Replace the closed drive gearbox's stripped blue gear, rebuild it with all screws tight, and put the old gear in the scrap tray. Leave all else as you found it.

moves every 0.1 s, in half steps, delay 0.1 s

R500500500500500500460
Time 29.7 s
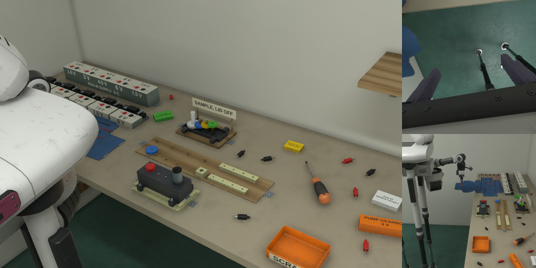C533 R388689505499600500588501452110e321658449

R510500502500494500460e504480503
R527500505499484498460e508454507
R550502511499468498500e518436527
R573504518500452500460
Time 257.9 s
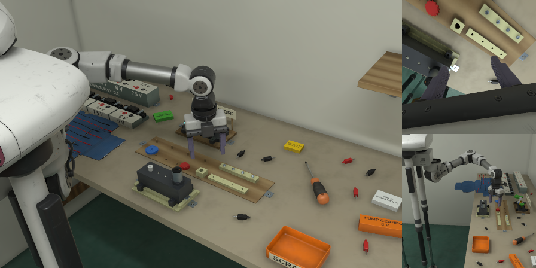C533 R488695513501600500596499529076e395623517

R403502487498430501500
R420516490498440501500
R438542492498454501500
R454568493498466501500
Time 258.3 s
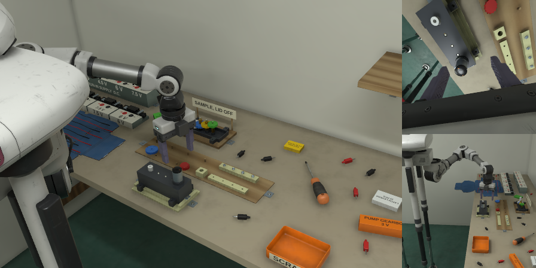C533 R471695511500600500574500567076e381619512

R469576495500478500500
R480566496500486500500
R490552498
R497542499
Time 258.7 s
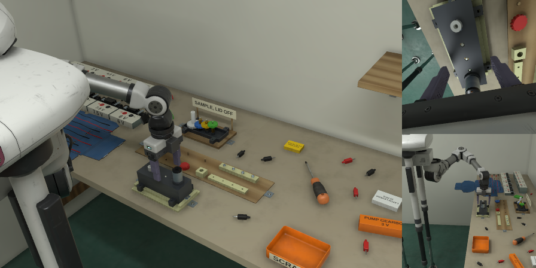C533 R463711510500600500560500580076e376625512

R500526500
R500510500
hold
R500500500
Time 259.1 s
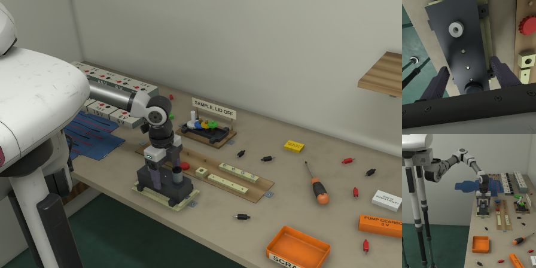C533 R463715510500600500560500580076e377627513

hold
R500504500
R500510500
R500516500
R500516500
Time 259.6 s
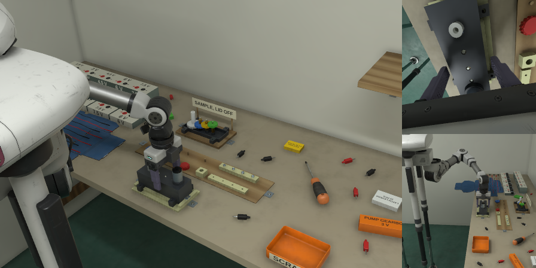C533 R463716510500600500560500580076e377628513

R500512500
hold
hold
R500498500500500500494
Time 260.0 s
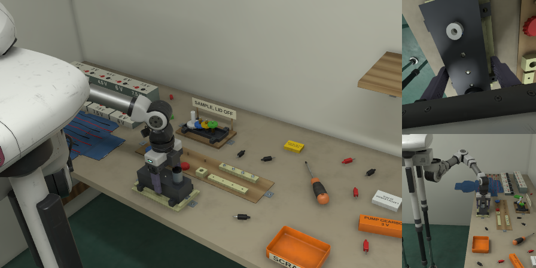C533 R463719510500600500560500580076e377629514

hold
R500500500
hold
hold
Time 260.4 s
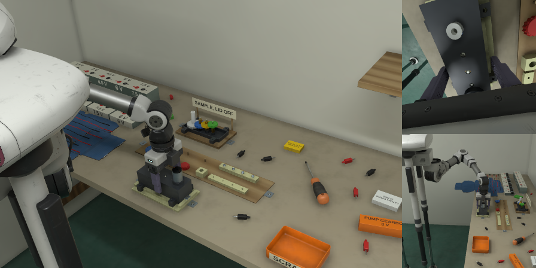C533 R463719510500600500560500580071e377629514

R500500500500500500494
hold
R500500500500500500494
hold
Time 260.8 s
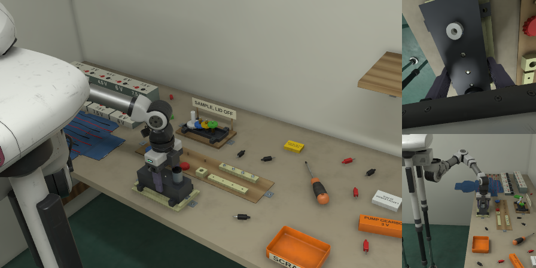C533 R463719510500600500560500580059e377629514

R500500500500500500494
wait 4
R500488500
R500474500
R500464500
R500462500
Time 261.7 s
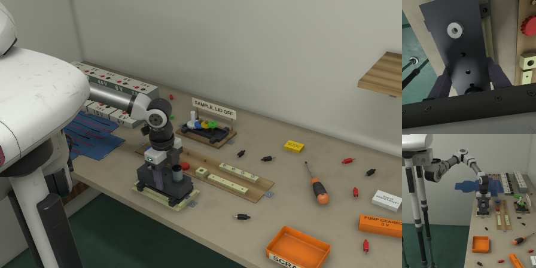C533 R463716510500600500560500580059e377628513

R500462500
R500464500
R500464500
R500464500
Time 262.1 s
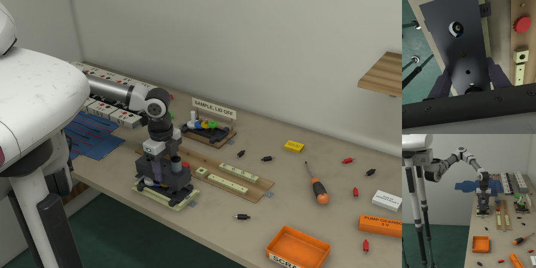C533 R463708510500600500560500580059e376623511

R507468501
R518474500
R542486500
R565498502
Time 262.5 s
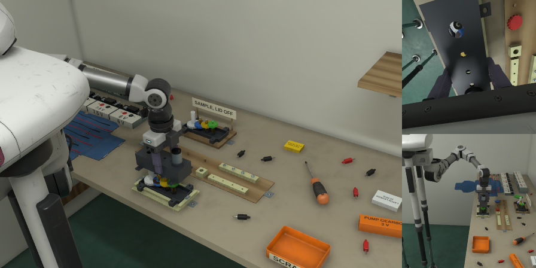C533 R465702510500600500560500580059e377620511

R585506501
R594506501500500500500
R596510500
R594516501
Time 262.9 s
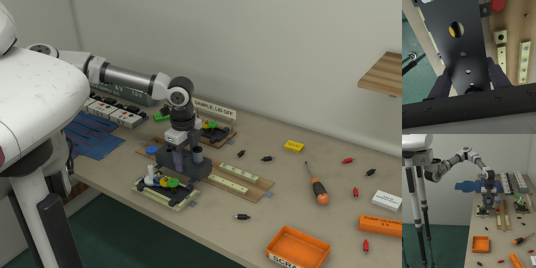C533 R481703510500600499560501580059e393622516

R592526502
R588532502
R576536501
R563536501
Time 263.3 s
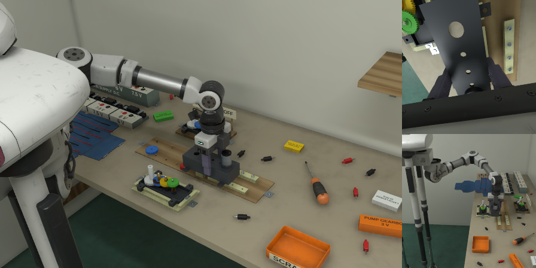C533 R503709511500600500560500580059e417629519

R540536500
R520536499500500500500
R506534499
R500530500
